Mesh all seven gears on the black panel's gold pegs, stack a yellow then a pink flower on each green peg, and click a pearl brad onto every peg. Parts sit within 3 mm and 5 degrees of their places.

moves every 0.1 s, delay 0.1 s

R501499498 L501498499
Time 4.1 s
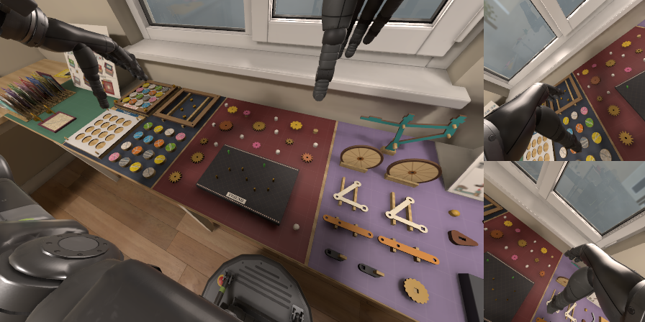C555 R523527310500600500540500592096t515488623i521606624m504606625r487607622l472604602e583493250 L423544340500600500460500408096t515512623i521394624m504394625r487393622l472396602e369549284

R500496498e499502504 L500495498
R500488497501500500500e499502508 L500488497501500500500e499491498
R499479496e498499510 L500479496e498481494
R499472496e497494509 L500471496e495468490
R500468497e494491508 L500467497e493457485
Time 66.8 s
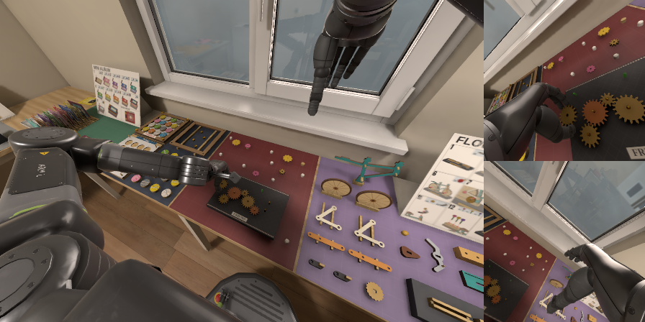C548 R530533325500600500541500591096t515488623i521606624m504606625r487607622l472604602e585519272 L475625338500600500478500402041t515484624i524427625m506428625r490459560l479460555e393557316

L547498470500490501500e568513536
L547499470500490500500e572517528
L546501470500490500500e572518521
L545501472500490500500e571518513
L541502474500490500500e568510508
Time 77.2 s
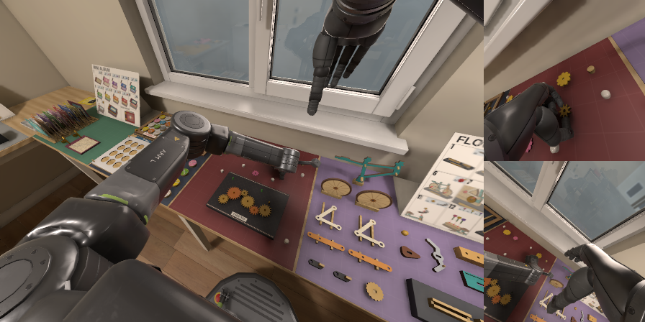C548 R530533325500600500541500591096t515488623i521606624m504606625r487607622l472604602e585518272 L535642362500600500490500401011t517471606i517434607m506456568r490460561l479461555e460562332

Lt501497499i501504499m500500497r500499498
Lr500499498
L500495499m500499498l500499499
L499491498500499500500t500496499r499499499
L497487492500494500500
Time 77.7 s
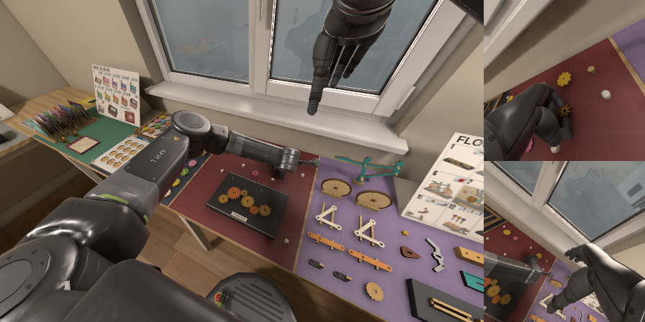C548 R530533325500600500541500591096t515488623i521606624m504606625r487607622l472604602e585518272 L535641362500600500490500400011t518471607i518434608m506456565r490459558l479459553e459561332

L493487484500489500500
L489486474500484500500e502494500
L485485467500481500500e503494500
L484485462500479501500e503495500
L483488461500479501500e505501499
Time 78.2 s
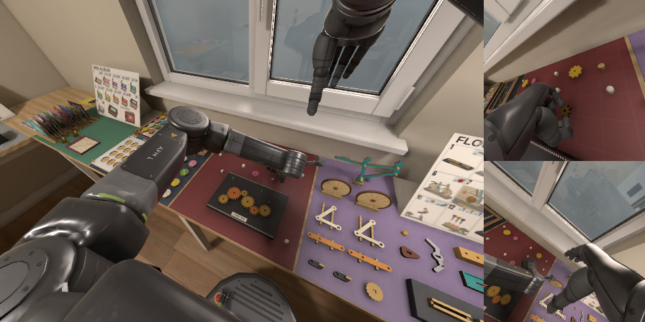C548 R530533325500600500541500591096t515488623i521606624m504606625r487607622l472604602e585518272 L529634350500600500517500401011t518471607i518435608m506455565r490459558l478459552e460558333

L483490461500478501500e506504498
L482492460500478500500e506506498
L482493459500479500500e507508498
L483495460499479501500e509504498
L484496464499479501500e512500497
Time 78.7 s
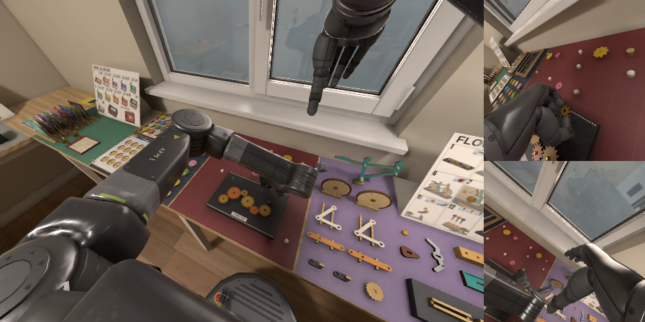C548 R530533325500600500541500591096t515488623i521606624m504606625r487607622l472604602e585518272 L521630331501600501551500414011t518471607i518435608m506455565r490459558l478459552e462561332

L486498468499479501500e511501497
L489500475500482501500e510501497
L493501482500485501500e510497498
L496501491500491500500e507496499
L498502497499495500500e502498500
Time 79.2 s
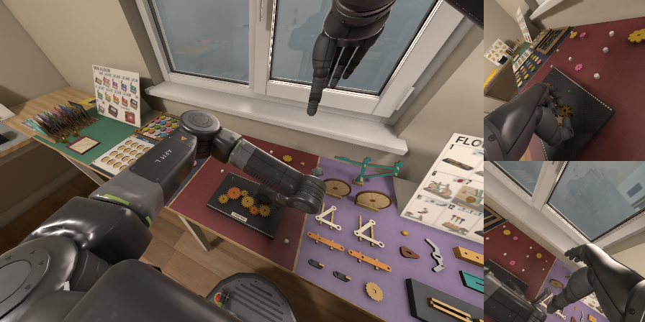C548 R530533325500600500541500591096t515488623i521606624m504606625r487607622l472604602e585518272 L516631321500600501572501431011t518471607i518435608m506455565r490459558l478459552e467560331

hold
L500500499
hold
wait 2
L500502499500501500500
L499505499500502500500
